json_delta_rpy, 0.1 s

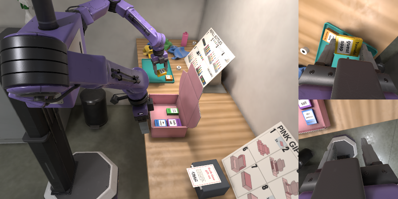R 398 -205 1056, 22 0 -98, 0 -100 0, 60. L 530 325 952, 21 0 -98, -94 -27 -20, 59. Base. Camera 341 -711 1632, 10 74 -66, 100 -6 7

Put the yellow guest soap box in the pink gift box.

{"left": {"position": {"x": 0.9, "y": -8.2, "z": 2.3}, "rotation": {"roll": -1.1, "pitch": 0.0, "yaw": 6.3}, "grip": 0.52}}
